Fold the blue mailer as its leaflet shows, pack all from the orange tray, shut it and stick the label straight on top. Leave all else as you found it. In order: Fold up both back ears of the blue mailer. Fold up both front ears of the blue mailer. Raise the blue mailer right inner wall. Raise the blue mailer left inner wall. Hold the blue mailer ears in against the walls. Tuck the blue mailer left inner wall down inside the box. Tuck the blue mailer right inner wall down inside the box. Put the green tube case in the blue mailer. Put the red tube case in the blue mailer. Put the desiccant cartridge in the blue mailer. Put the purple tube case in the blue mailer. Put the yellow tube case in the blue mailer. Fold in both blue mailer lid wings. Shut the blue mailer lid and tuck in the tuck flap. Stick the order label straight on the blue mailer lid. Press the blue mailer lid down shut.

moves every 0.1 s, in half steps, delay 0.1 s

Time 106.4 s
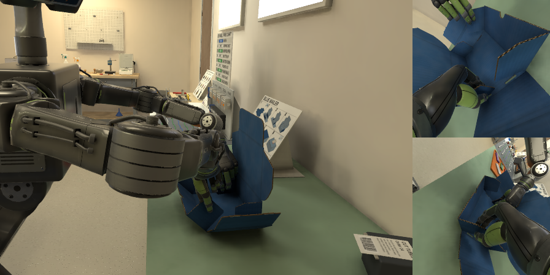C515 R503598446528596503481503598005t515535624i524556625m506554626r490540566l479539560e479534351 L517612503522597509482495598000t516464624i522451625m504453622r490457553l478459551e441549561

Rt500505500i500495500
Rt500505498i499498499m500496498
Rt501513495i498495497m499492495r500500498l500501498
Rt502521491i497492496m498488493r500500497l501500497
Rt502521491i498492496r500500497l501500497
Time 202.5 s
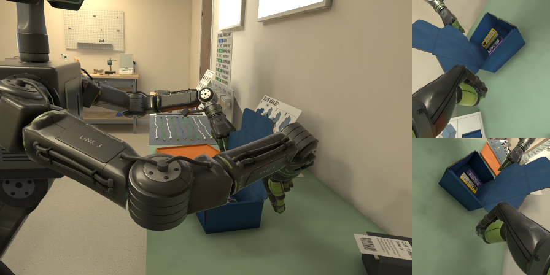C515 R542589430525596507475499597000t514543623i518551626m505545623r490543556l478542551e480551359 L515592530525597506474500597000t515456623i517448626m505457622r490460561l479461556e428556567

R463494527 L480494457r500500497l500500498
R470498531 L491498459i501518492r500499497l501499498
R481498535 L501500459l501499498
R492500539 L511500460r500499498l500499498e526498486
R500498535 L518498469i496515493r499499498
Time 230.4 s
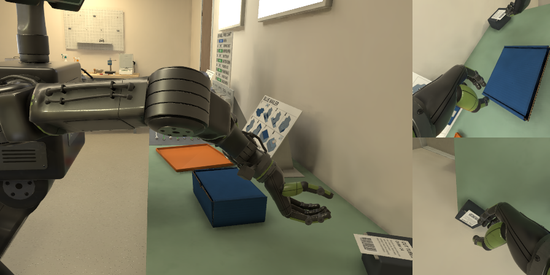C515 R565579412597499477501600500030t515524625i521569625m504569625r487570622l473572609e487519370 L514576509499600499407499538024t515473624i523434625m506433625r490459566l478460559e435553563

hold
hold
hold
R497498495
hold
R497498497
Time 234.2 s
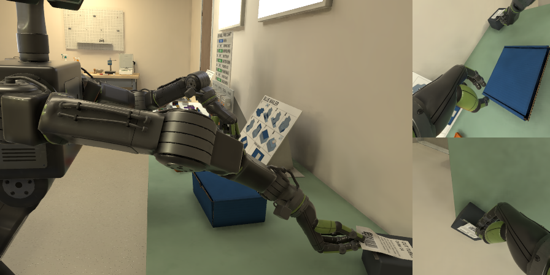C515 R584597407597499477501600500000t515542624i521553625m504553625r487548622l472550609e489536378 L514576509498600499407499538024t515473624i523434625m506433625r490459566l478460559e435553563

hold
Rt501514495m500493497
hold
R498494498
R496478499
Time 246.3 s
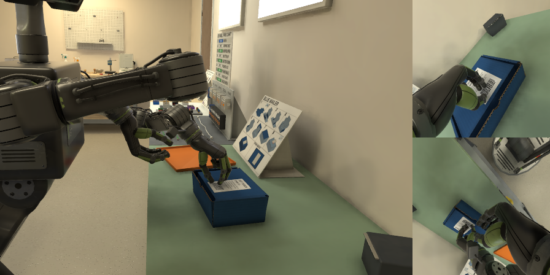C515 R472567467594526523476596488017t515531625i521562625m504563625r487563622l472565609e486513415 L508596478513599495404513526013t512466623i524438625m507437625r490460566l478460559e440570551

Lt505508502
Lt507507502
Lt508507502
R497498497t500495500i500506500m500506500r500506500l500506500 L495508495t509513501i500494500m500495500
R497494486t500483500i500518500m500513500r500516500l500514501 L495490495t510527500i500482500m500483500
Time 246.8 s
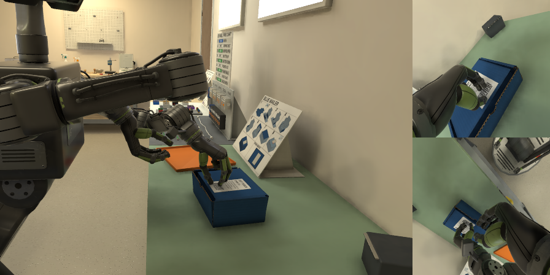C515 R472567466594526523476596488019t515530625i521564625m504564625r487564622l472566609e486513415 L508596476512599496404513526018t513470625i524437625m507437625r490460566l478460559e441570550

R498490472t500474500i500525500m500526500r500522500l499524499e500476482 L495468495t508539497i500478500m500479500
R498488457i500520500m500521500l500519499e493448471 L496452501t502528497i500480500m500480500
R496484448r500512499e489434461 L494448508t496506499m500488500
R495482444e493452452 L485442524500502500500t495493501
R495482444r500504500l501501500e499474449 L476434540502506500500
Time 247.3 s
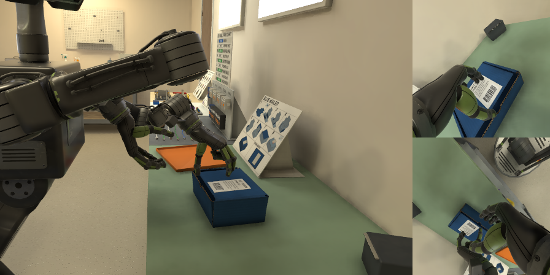C515 R472564455594526523476596488070t515504625i521589626m504589625r487589621l472591609e484502407 L506585479512599495404513526074t517501624i524411625m507411626r490460566l478460559e442564552

R499488459 L465446561504510501500t499495501
R500492482 L460462569505512503500t499498500
R499496496 L472480547
L488492517
hold
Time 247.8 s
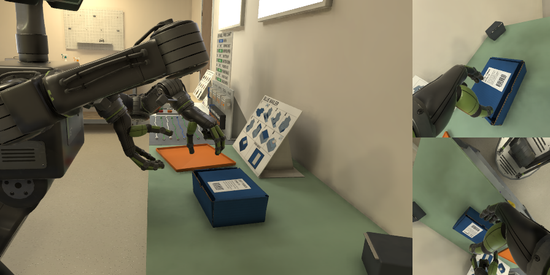C515 R472562451594526523476596488071t515504625i521589626m504589625r487590622l473590609e485501401 L499576492510599497406511533070t515496624i524411625m507411626r490460566l478460559e433558563

hold
hold
hold
L498498498
hold
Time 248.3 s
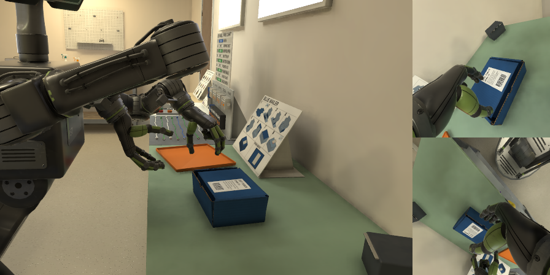C515 R472563450594526523476596488071t515504625i521589626m504589625r487590622l473590609e485501402 L499576491510599497406511533070t515496624i524411625m507411626r490460566l478460559e434558562

hold
L499498496
hold
hold
L488492517500504500500
L472484541502508502500
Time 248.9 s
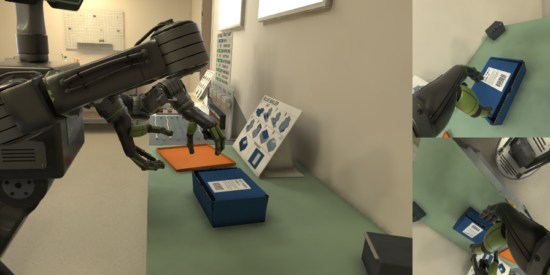C515 R472563450594526523476596488071t515504625i521589626m504589625r487590622l473590609e485501402 L499576492510599497406510534070t515496624i524411625m507411626r490460566l478460559e432557563

L458476569505512503500
L448472586507516503500
L444468595507516505500
L445468591505516505500
L455474574505514503500
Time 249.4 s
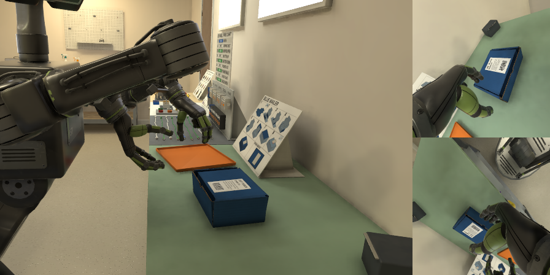C515 R472562451594526523476596488071t515504625i521589626m504589625r487590622l473590609e485501402 L487570513507600500411506545070t515496624i524411625m507411626r490460566l478460559e409546577

L469482552505510503500
L483488526
hold
hold
hold
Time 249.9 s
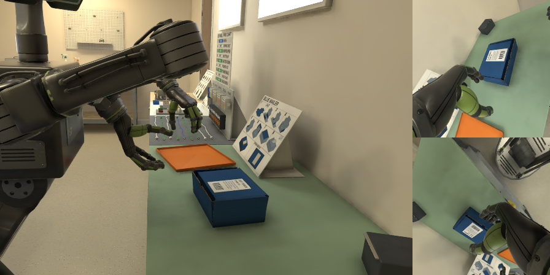C515 R472563450594526523476596488071t515504625i521589626m504589625r487590622l473590609e485501401 L482567523505600501414504550070t515496624i524411625m507411626r490460566l478460559e401541579

L517504486500506502500t500505500i500495500m500495500
L541510474502512502500
L567516460505518503500
L585520450507522505500
L594520444507524505500
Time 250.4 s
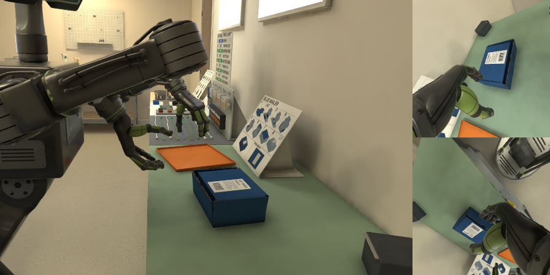C515 R472563450594526523476596488071t515504625i521589626m504589625r487590622l473590609e485501401 L495570515502600504421500561079t515501624i524406625m507406626r490460566l478460559e420549573

L593520442507524505500e607514441
L589520443507524503500
L590522445507526503500
L592522446507526503500
L594522446507524503500
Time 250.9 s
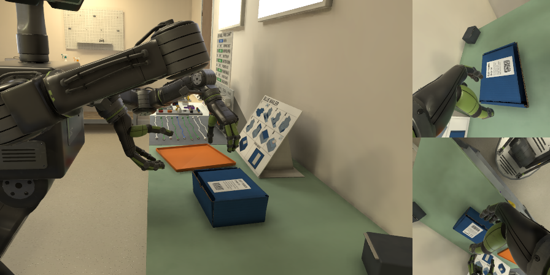C515 R472563450594526523476596488071t515504625i521589626m504589625r487590622l473590609e485501402 L517576502499600509436492576080t515501624i524406625m507406626r490460566l478460559e447551554

L592524444507524503500
L585528448505522503500
L567538460504518501500
L546548475504512499500
L522556489
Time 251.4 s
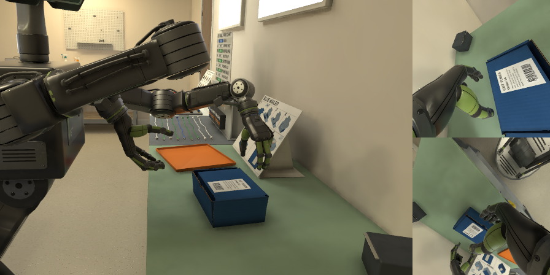C515 R473563450594526523476596488071t515504625i521589626m504589625r487590622l473590609e485501402 L540587489497599515454485587080t515501624i524406625m507406625r490460566l478460559e463548531

L503556497
L492544500
L487532499
L489526498
L491524498
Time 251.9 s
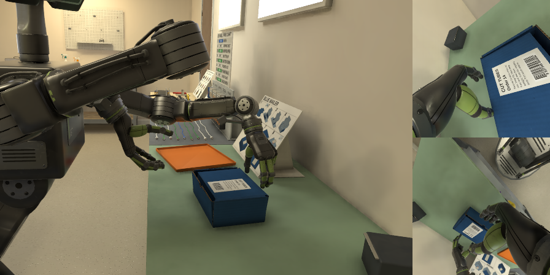C515 R472562450594526523476596488071t515504625i521589626m504589625r487590622l473590609e485501402 L539597489498599515454486588080t515501624i524406625m507406625r490460566l478460559e462554531

L492518500
L490516502t502498501
L491516504t503497501
L488516503t505496501
L484516504i501499500
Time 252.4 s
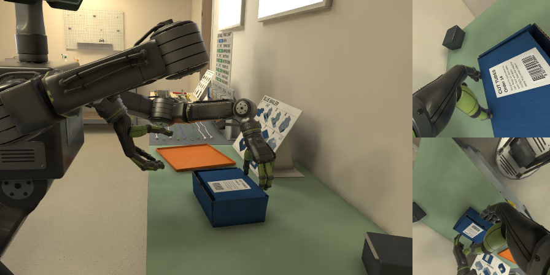C515 R472563450594526523476596488071t515504625i521589626m504589625r487590622l473590609e485501402 L538598488498599516454485587082t511503624i523406625m507406625r490460566l478460559e461554531

L484514502t506495501
L488514503t508495502i501500500
hold
Lt509494502
Lt507497501
Lt505493501i500503501m500503500r500500499
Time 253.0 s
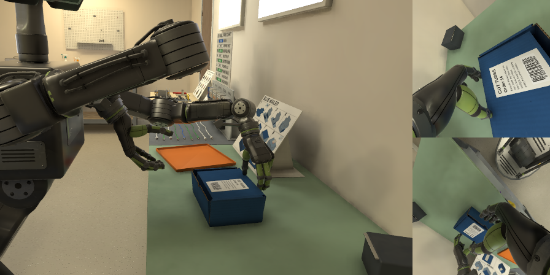C515 R472563450594526523476596488071t515504625i521589626m504589625r487590622l473590609e485501402 L537598488498599517454484587082t511502624i523405625m507406625r490460566l478460559e461555532

Lt504488502i500506501m500506500r500500497l501500498
R498502502t500504500i500496500m500495500r500495500l499496500 Lt504484502i500508501m500507500
R505516511500502502500l499496500 Lt504485501r500500497l501500497
R511532522499502504500i500496500m500495500r500495500l500497500 Lt504487501i500504500m500501500r500500497
R521554536500502508500t500503500i500496500m500495500r500495500l500501499 Lt504491501i501501500m500498500r500500497l500500498
R525570548502502510500t500503500i500496500m500495500r500495500l499503498 Lt504493501i501500500m500496500r500500497l500500498
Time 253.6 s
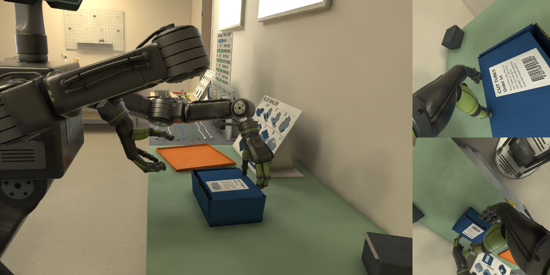C515 R475570455593529521473596488061t515508625i521584626m504583625r487584622l474582611e486506405 L537598488498599517453484587074t511500624i522410626m507412626r490460561l479460555e461555532

R526576551502502510500t500503500i500496500m500495500r500495500l499504498 Lt504495501i501499500m500496500l500500498
R527576553502500510500t500504500i500495500m500495500r500495500l499508498 Lt504496501i501498500m500497500r500499499l500499499
R526578551503500512500t500504500i500495500m500495500r500495500l499508498 Lt504496501m500498500l500499501
R530576549503500512500t500504500i500495500m500495500r500495500 Lt504497501m500498500r499499502l500500502
R533568538502500510500t500504500i500494500m500495500r500495500 Lt504495501m500499500
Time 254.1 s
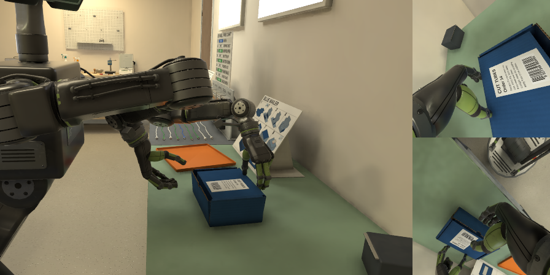C515 R483591469591537520464593490048t515513625i521577626m504575625r487576622l472590609e488521411 L537598488498599517454484587078t511502624i523409626m507408626r490459560l479460555e461555532

R539562528500500508500t500504500i500494500m500495500r500495500 Lt504492501i501501500m500502500r500500501
R541552517499500506500t500505500i500494500m500495500r500495500 Lt504489501i501502500m500503500r500499498l500500498
R542542511499500506500t500504500i500494500m500495500r500495500 Lt504488501m500503500
R537524508t500505500i500494500m500495500r500494500 Lt504491501i501501500m500501500r500499497
R530508505t499505500i500494500m500495500r500495500 Lt504493501i501500500m500499500l500499498
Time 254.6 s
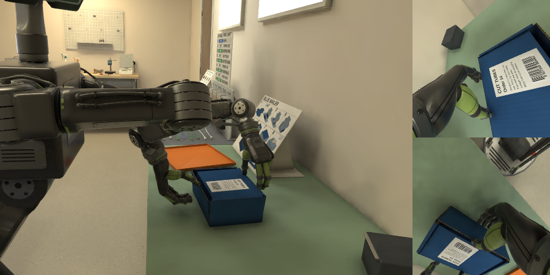C515 R492603473589542519459591490036t515517625i521568626m504568625r487569622l472590609e489529411 L537598488498599517454484587076t511501624i523409626m507410626r490458559l478460554e461555532

R521502503t499506500i500494500m500495500r500494500 L492514500t504495501i501500500m500498500r500500499l501499500
Ri500494500m500495500r500494500 L489514498t505496501i501499500m500497500r500500501l501500501
R515506501t500502499i500494500m500495500r500494500 L489514498t505497501r500501503l501501502
R506504499i500494500m500495500r500494500 L487512499t505497501r500501503l500501503
Ri500493499m500495500r500494500 Lt505497501r500501503
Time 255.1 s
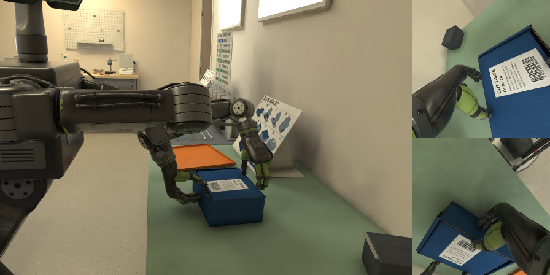C515 R497604475589542520459591490030t515514625i521559626m504560625r487559622l472590609e489529410 L536598488498599517454484587079t510501624i522408626m507407626r490459560l479460554e460555533

Rt500503500i500493500m500495500r500494500 Lt505498501l500500502
Ri500494500m500494500r500494500 Li502499500r500500502l500500502
Rm500493499
Rm500493499 Lt506496501i502500500
Rt501509499i500496498m500497498r500495499 Lt506495501m500501500r500500499l501500499
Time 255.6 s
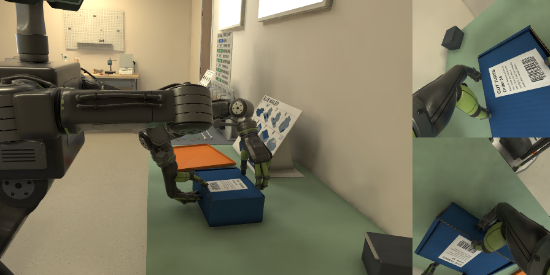C515 R496604474588543520458590490026t514512625i521550626m504557627r487551622l472590609e489529410 L536598488498599517453485587079t509501624i522408626m507407626r490459563l478460558e460555533

R500496500t501512499i500496499r500496500 Lt506494501i502501500r500500498l501500498
R493494497t501509499i500505501m500504499r499505501l500498500 Lr500500497
R482492494t500504500i501518502m500510500r499518502l500496501 L492510500t505496501i502500500
R467484491502500498500t500499500i501528500m500522500r499530500l501492500 L494498499m500499500r500499500
R457474489i500523499r500524499l500496500 L494478501t505497501i501499500r500500501
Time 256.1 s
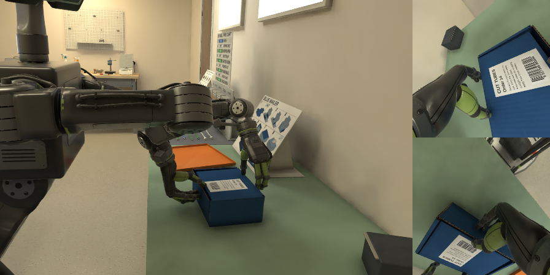C515 R493603473589542520459591490035t515516624i522565627m504567626r486565623l472585610e489528410 L535598488498599517454484587077t511500624i523408626m507408626r490459561l479460556e460555533

R450458489502500498500i499514499m500513500r500514499 L496446501t504498501l500500501e506472509
R448446489501500496500m500505500r501505499l500499500 L492420502t501502500i500498500m500498500r500500502l500500502
R452434488i500502500 L473416518498494498500r500500502
R510512500500500502500 L499520496500500500500r500500502l500500502
L515552486r500500502l500500502
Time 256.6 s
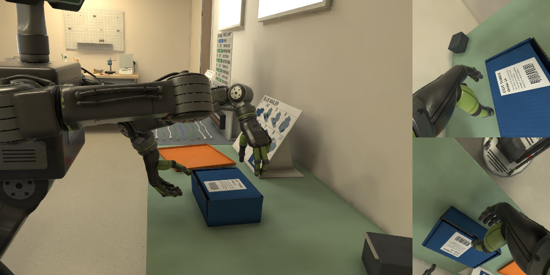C515 R484594472589541521460591491050t515514624i521579625m504579626r487579622l472582610e488523411 L534586490499599515452486587079t515500625i523406626m507406626r490459564l479460558e460551537

hold
Lr500500502l500501501
Lr500501501
R487486497500500498500 L485484506500498498500
R462450494499500496500 L464444523498492498500
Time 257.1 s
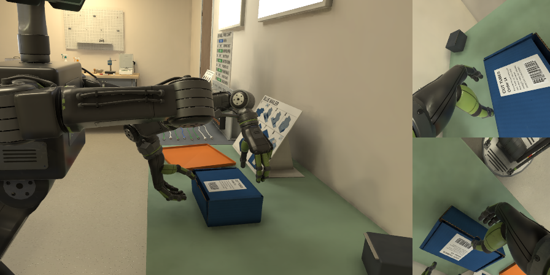C515 R486597472589541520460591491050t515514624i521579625m504579626r487580622l472582610e489525411 L535591488498599515454486587079t515500625i523406626m507406626r490460566l479461560e460552536

R445422494501500496500 L442416542495484497500
R454430494501500496500 L425428558495478495500
R472456494 L417460566493474495500
R489480496 L415474569493472495500e416502589
L415474569493472495500
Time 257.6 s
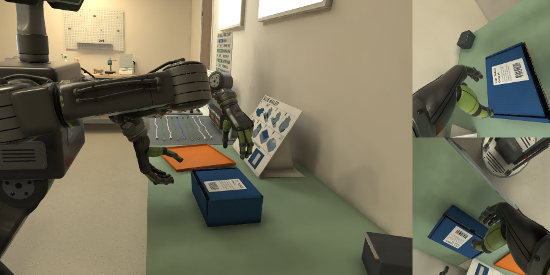C515 R477583471590539521462592491050t515514624i521579625m504579626r487580622l472582610e487517413 L516575504501600510436493576079t515500625i523406626m507406626r490460566l478461560e443551558

R502498498 L415472567491474496500
R499498496 L414474565491474496500
L414474565493474495500
L420474561493474497500
L437478547495480497500
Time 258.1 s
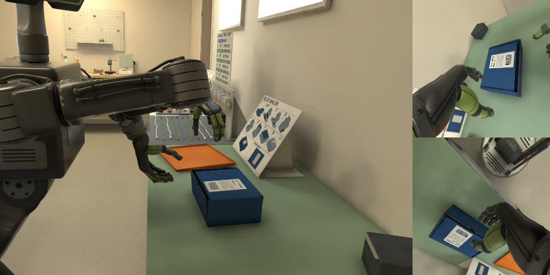C515 R477582471590539521462592491050t515514624i521579625m504579626r487580622l472582610e487517413 L494568521505600503419502558079t515500625i523406626m507406626r490460566l478461560e415547575

L458486532498486498500
L478492513498494500500
hold
L500498498
hold
